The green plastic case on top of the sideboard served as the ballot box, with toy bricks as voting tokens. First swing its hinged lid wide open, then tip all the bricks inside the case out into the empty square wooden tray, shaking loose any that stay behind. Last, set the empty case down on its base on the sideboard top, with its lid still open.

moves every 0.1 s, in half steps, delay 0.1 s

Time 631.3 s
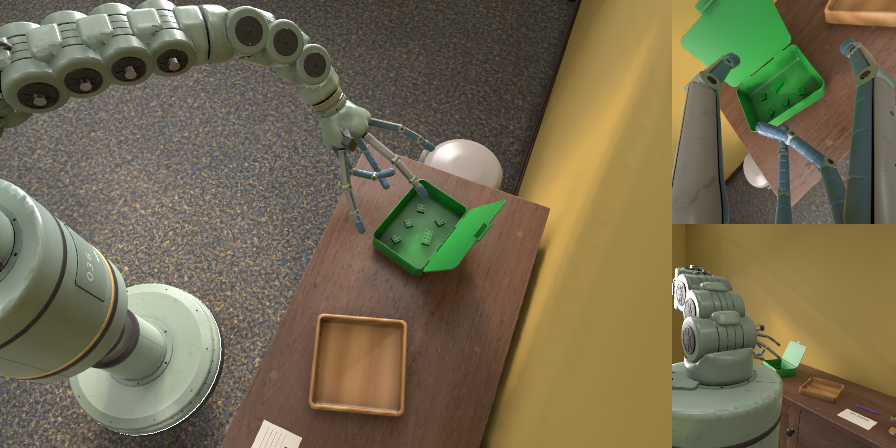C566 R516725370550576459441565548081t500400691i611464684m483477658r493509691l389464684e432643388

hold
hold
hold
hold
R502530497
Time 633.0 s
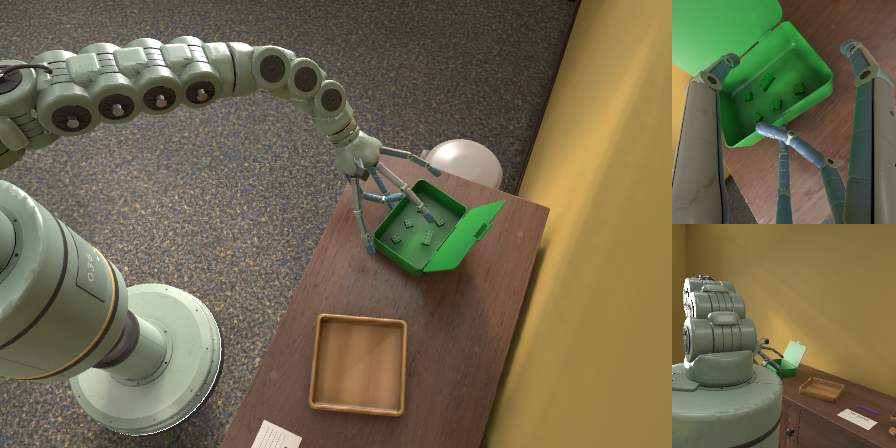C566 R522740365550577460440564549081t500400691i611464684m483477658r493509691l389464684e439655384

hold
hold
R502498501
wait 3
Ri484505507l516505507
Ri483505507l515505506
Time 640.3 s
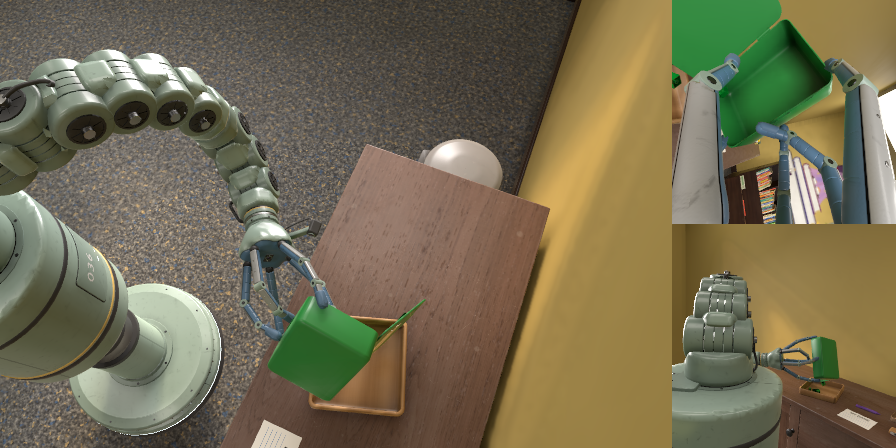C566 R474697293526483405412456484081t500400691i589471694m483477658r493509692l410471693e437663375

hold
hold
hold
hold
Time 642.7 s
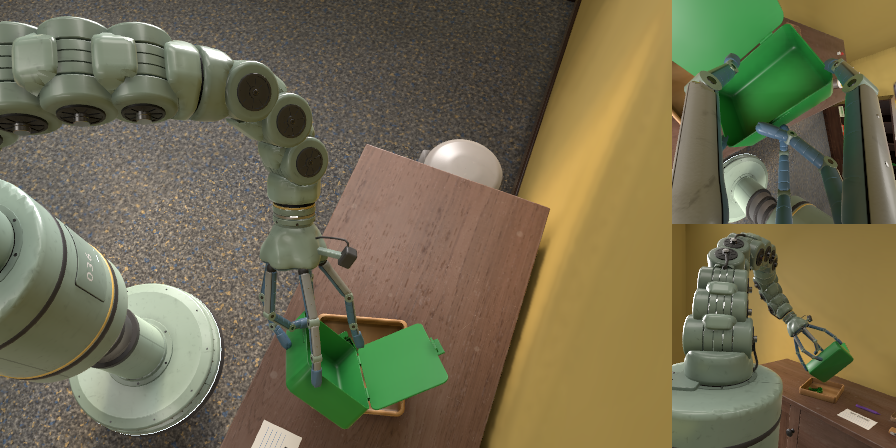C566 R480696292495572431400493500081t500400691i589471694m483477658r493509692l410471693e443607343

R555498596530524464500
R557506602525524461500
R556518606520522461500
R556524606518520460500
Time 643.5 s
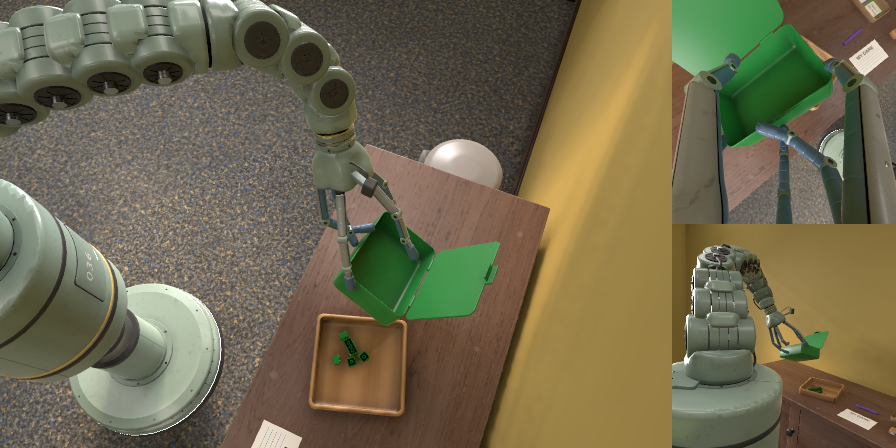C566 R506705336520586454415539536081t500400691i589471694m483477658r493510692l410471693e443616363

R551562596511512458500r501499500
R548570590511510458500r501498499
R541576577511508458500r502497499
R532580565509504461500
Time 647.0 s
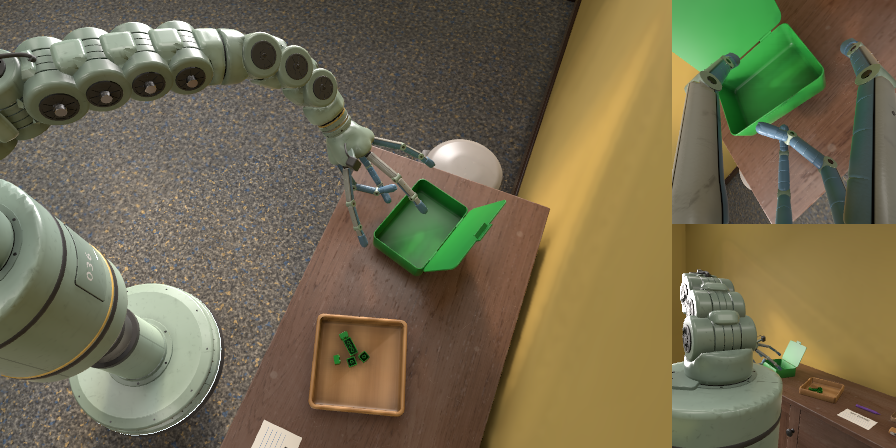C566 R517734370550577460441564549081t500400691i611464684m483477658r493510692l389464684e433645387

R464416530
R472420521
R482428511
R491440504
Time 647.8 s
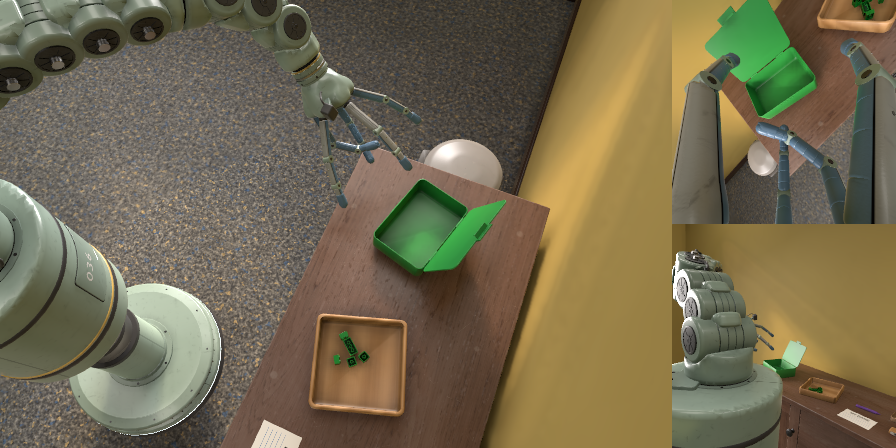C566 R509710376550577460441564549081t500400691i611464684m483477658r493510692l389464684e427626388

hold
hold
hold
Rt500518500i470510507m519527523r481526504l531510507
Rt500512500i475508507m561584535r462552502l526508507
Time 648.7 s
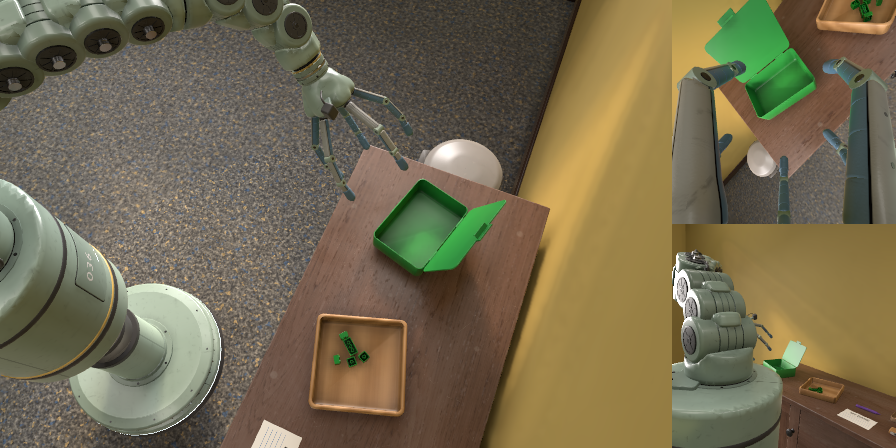C566 R509710376550577460441564549164t500405692i590471692m549567695r449570694l409471691e427626389

Rt500502501l497499500
Rt500500501
Rt500498500
hold
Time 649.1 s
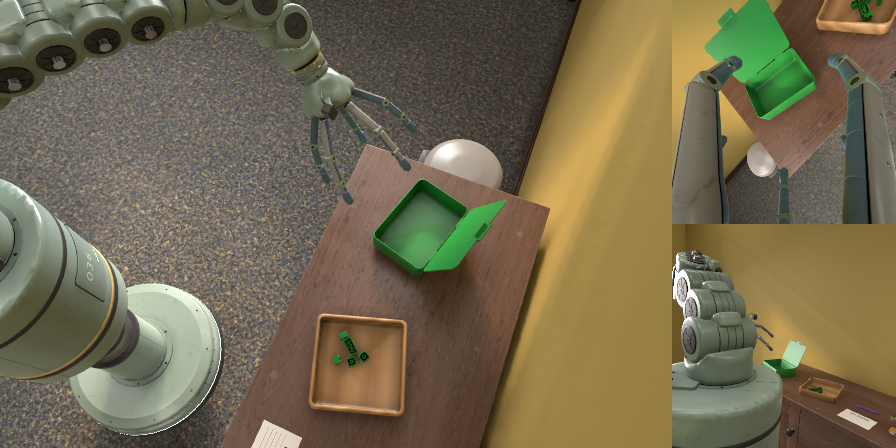C566 R509710376550577460441564549182t500402692i595469692m559581692r441581691l404469691e427626389

Rt500499499
hold
hold
hold
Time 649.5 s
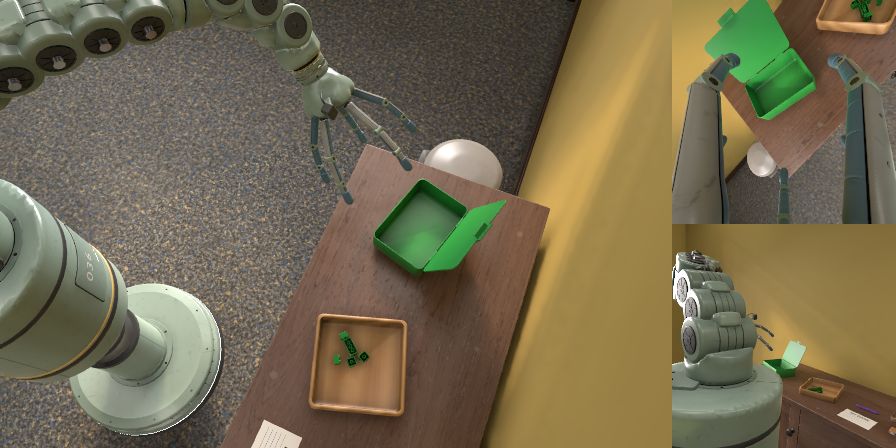C566 R509710376550577460441564549182t500400691i595469692m559581692r441581691l404469691e427626389

hold
hold
hold
hold
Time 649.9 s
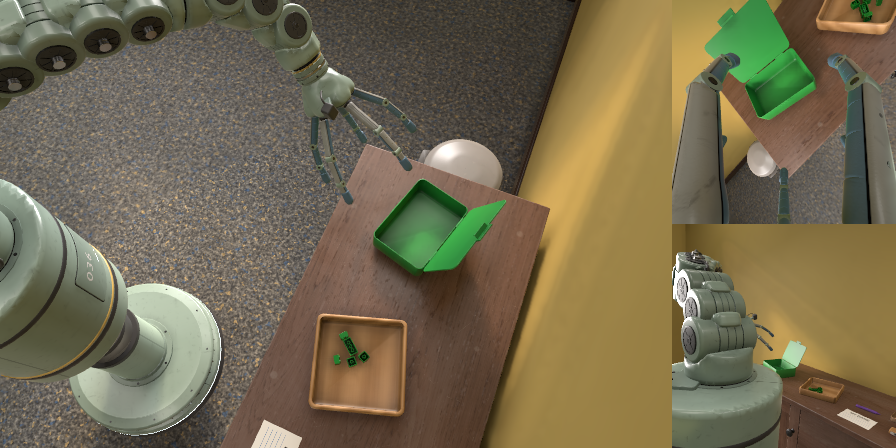C566 R509710376550577460441564549182t500400691i595469692m559581692r441581691l404469691e427626389

done
